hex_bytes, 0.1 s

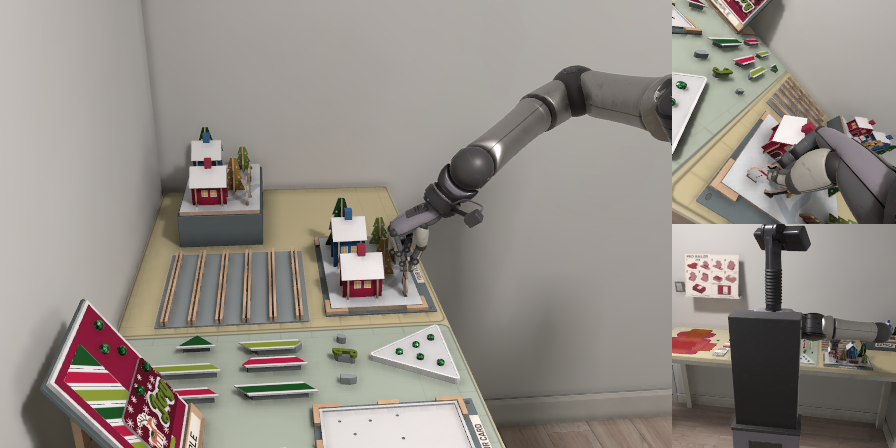R 126 550 994, -1 100 -2, -100 -1 5, 0, tips 12 32 105, 14 43 105, 5 37 56, -8 35 50. Base. Camera 614, 1 43 90, 100 -1 0

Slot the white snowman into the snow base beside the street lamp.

800800800800800800FFF800800800800800800800800800800800800800800800
